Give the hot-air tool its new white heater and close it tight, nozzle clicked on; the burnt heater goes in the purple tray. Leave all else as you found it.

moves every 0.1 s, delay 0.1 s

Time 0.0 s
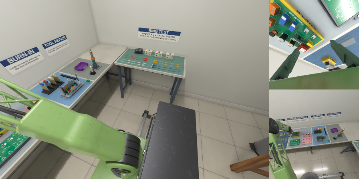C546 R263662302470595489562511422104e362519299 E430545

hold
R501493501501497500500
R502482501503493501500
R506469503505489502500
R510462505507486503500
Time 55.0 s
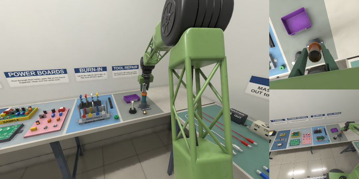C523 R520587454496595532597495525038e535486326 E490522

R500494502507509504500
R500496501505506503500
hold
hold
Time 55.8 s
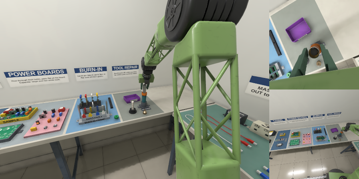C523 R520584454495590543599500512037e536484321 E490522

hold
hold
hold
hold
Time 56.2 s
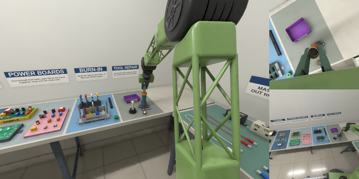C523 R520584454495590543599500512025e536484321 E490522

hold
R500487500
R500474500
R500464500
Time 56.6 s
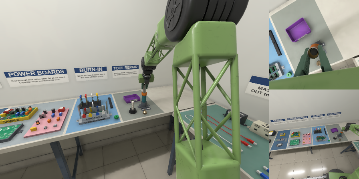C523 R520583454495590543599500512025e536484320 E490522

R500463501
R500461500
R499463499
R492472500
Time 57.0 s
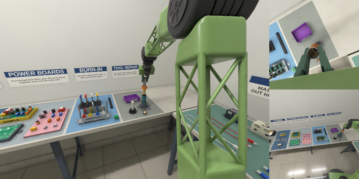C523 R520567454495590543599500512025e536482316 E490522

R483485501500499500500
R470504503500498500500
R460519503500497500500
R459533503500496500500
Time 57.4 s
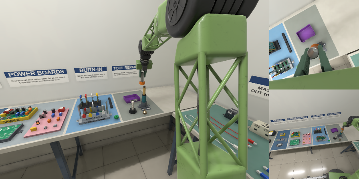C522 R513560455494590542599500513025e534482316 E490522

R464540501500496500500
R471547501500497500500
R477550501500497500500
R483552501500496501500
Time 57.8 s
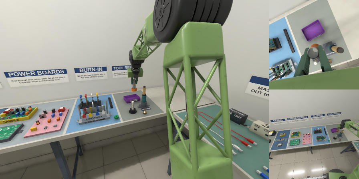C523 R498577456493590542598500518025e528485322 E490522

R488553500500496501500
R492552500500496500500
R494548500500497500500
R497538500500498500500
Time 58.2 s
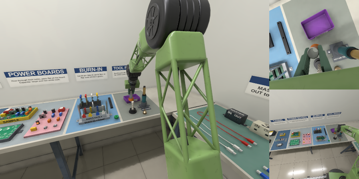C523 R492599456490590542597500523025e524488331 E490522

R499526499
R500518500
R500515500
R500508500
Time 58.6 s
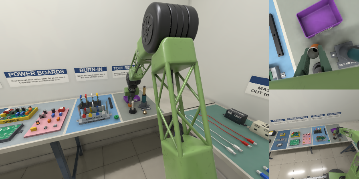C523 R491612456489590542597500525025e523491337 E490522

hold
hold
R500500500500499500517
hold
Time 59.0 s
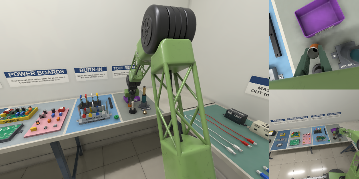C523 R491614456489590542597500525025e522492338 E490522

R500500500500500500500
hold
hold
hold
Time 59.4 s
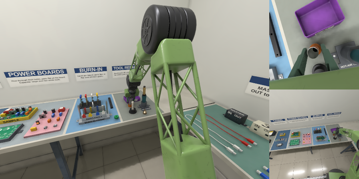C523 R491614456489590541597500526042e522492338 E490522

R501487500501501500500
R501473500502503500500
R503462500505507499500
R506461502509512498500
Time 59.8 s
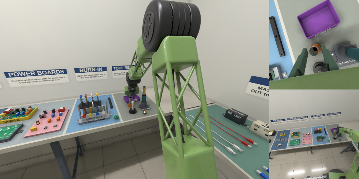C523 R491607456490589544597500523042e523490335 E490522

R510459500511514498500
R513459499512514498500
R518460496512515498500
R522461494513515499500
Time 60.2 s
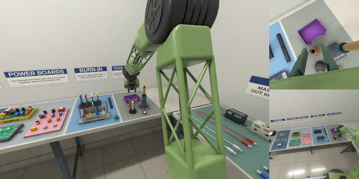C523 R496590456503581558600495502042e524485323 E490522

R527464493513514499500
R531468491514514500500
R535475490514514500500
R537480490514513500500
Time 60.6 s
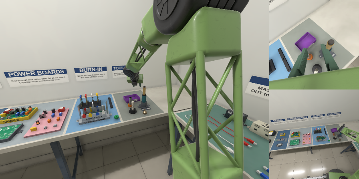C523 R508575452517569571598496480042e527481310 E490522

R531489495511510500500
R522497499508507500500
R511502502505504500500
R504501501
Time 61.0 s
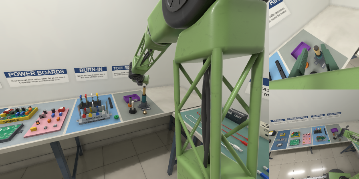C523 R520571450526558577595500468042e530479304 E490522

hold
hold
R503509508500500500491
R506516515500500500486
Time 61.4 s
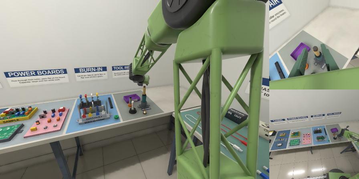C523 R520572451527557578594500467042e530479305 E490522

R506518517
R504511512
R502507507
hold
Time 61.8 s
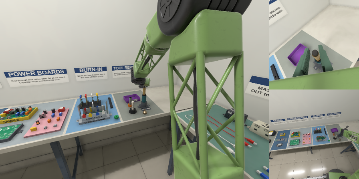C523 R522578457527557578594500467028e530481312 E490522

hold
R500500500500500500472
hold
hold
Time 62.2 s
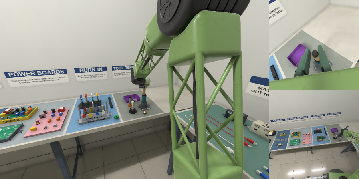C523 R522578457527557578594500467018e530481313 E490522

hold
hold
hold
hold
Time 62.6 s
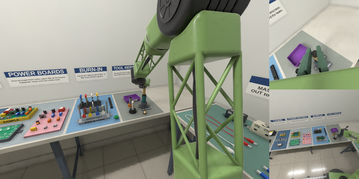C523 R522578457527557578594500467016e530481313 E490522

hold
R500488500
R500476500
R500467499
R500466500
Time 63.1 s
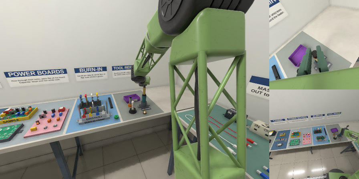C523 R523573457527557577594500467016e530481310 E490522

R500465500
R499467501499500500500
R499473503498501503500
R497482506496501507500
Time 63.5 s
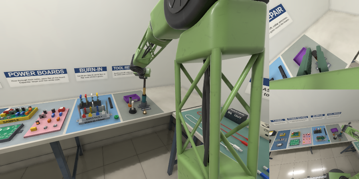C523 R522559457527558577594500467016e532479305 E490522

R494497512493502511500
R491508516491502514500
R490517518490503516500
R490519517490504516500
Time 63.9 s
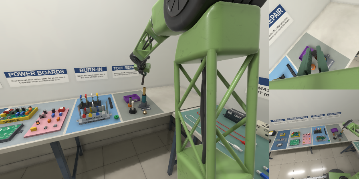C523 R520556462520568571593511464016e532480309 E490522

R490522516489504515500
R490523515489504515500
R490523514488505515500
R490524515488505514500
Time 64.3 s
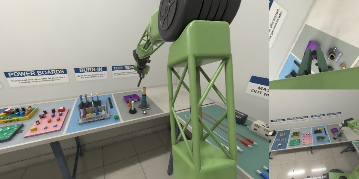C523 R516565469506581558586525456016e532484322 E490522

R490525514487505513500
R490525513487505513500
R490525512487506513500
R490525512486506512500
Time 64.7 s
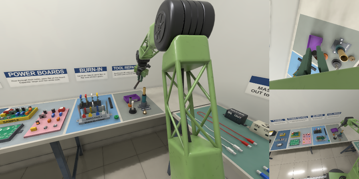C523 R512575475493591542576532444016e532490337 E490522

R490526511486506512500
R490527511485506511500
R490526510485506511500
R489528510485506510500
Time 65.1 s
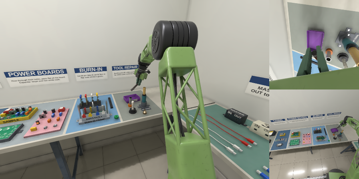C522 R507586479480595524565531431016e532499353 E490522

R490527508485506509500
R489527507484506509500
R490527507483506509500
R491527506483506508500
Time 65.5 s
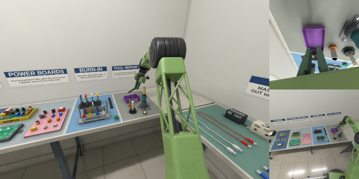C523 R503598483468595504554522419016e533510369 E490522

R492527505484506507500
R492526503484506506500
R495521501487504504500
R497515500491503503500
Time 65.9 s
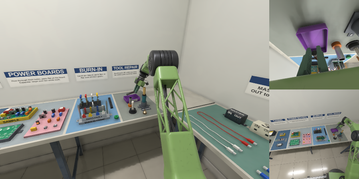C523 R499609485458589485545507411016e534522383 E490522

R499507499495502502500
hold
hold
hold
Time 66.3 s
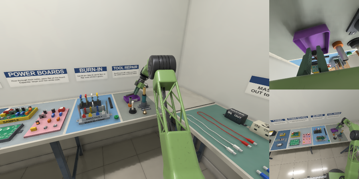C523 R498613485455587479542500409016e534527388 E490522

R500509500500499500500
R500517500
R500521500
R500518500
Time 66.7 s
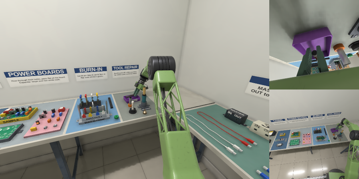C523 R498618485455587478543500410016e534528389 E490522

R500515500501500500500
R500510500
R500504500
hold
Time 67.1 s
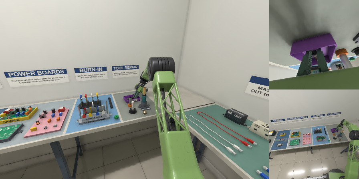C523 R498624485455587479543500410016e534529390 E490522

hold
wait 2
R500500500500500500511
hold
hold
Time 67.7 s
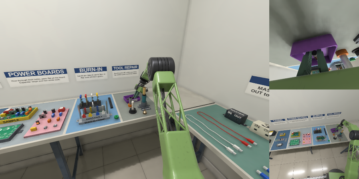C523 R498624485455587479543500410018e534529390 E490522

hold
hold
hold
R500487500
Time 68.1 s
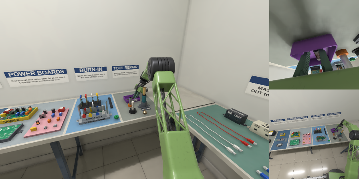C523 R498624485455587479543500410027e534529390 E490522

R500475500500499500500
R501469499504496500500
R500473499508493499503
R500473496511491499503
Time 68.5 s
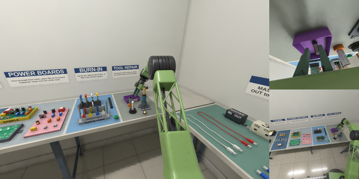C523 R499616485455587480545502411027e534527388 E490522

R500474494512489499500
R501475490513487499500
R500477486513487498500
R500480482513487497500
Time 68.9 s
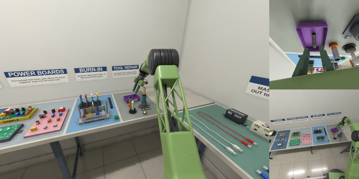C523 R499605483459591488559516421030e533518378 E490522

R500482480513487497503
R500485478513487497500
R500487476512486496500
R499489475512486495500
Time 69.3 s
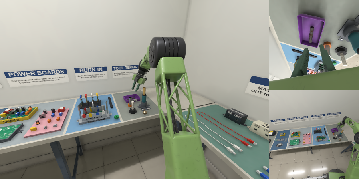C523 R499597474464593499574527438033e532506364 E490522

R499492475512487495503
R500492474512487495500
R500494474511486495500
R499495474511486494500
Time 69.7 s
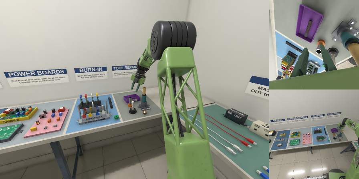C523 R498593463470595509586531460036e531497349 E490522

R499497474511487493503
R499497473510487493500
R500498473510486493500
R500499473510486492500
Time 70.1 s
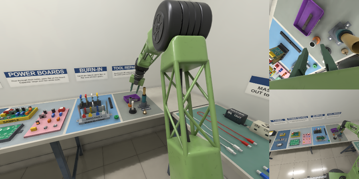C523 R498592452477595519595527483039e530489334 E490522

R499500473510487492503
R499502474509487492500
R499503474509487491500
R499504475508487491500
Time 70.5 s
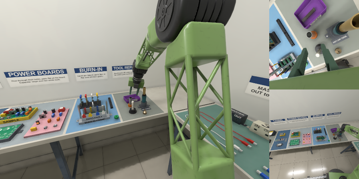C523 R497592441483594529598516506042e530484320 E490522

R499505476508488491500
R500506483506491493500
R499506490504494495500
R499505496
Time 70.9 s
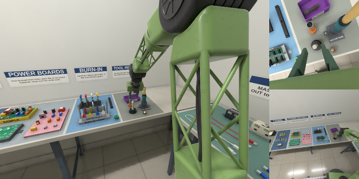C522 R497594431489592538597502524042e530480309 E490522

hold
hold
R500500501500499500500
hold
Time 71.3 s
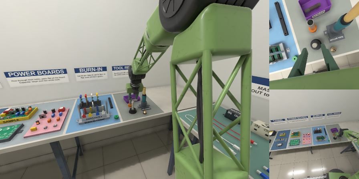C523 R497595430490592539597500526042e530480308 E490522

R500500500
R500501500500501500496
R499509504
R498517507500500500491
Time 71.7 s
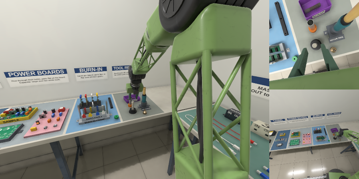C523 R497595430490591539597500526038e530480309 E490522

R498519508
R499515507500500500496
R499514507
R498512506
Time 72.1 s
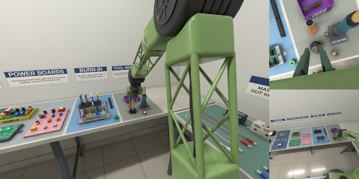C523 R496603434490592539596500526028e528482315 E490522

R499506503
hold
hold
R500501500500500500472
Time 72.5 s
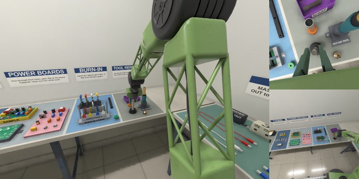C523 R496605435490592539596500526028e527483317 E490522

hold
hold
hold
hold
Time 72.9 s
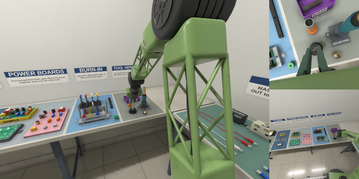C523 R496605435490592539596500526017e527483318 E490522

hold
hold
hold
R500488500
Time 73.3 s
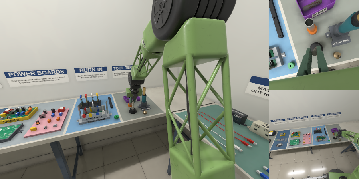C523 R496605435490592539596500526016e527483318 E490522

R500475500
R501463501500502500500
R504458503500503500500
R509452507500504500500
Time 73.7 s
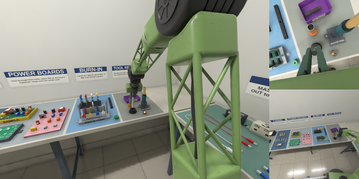C523 R496594435490592539597500525016e529482313 E490522

R513449511500504500500
R518450516500504500500
R524453520500504500500
R529459525500505500500
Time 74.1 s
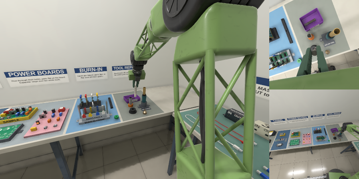C523 R503572440492592539598500519016e532480308 E490522

R531464528500505500500
R532473529500504500500
R530482526501503500500
R521496517501502500500
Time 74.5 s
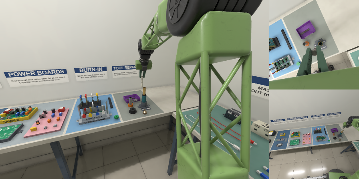C523 R516559452494592539599501513016e535481313 E490522

R510508509
R503509504500501499500
R501503501
hold
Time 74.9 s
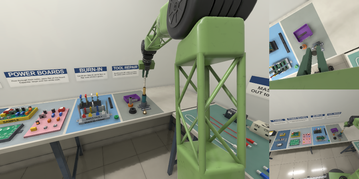C523 R520560455496592539599500511016e536482317 E490522

hold
hold
R500501500501500500500
R500502500
R500503500
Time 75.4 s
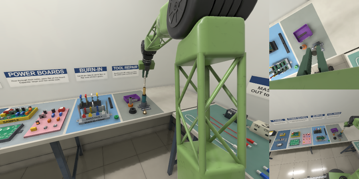C523 R520561455496591540599500511016e536482317 E490522

R500505500
R500506500
R500506500
R500506500
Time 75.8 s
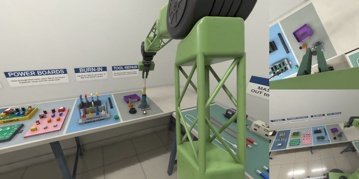C523 R520563455496591540599500511016e536482317 E490522

R500506500
R500506500
R500506500
R500505499
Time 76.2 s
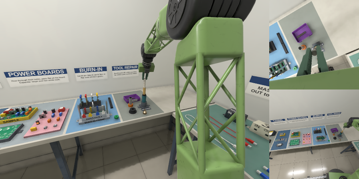C523 R520565455496591540599500511016e536483318 E490522

R500505499
R500506500
R500506501
R500506500
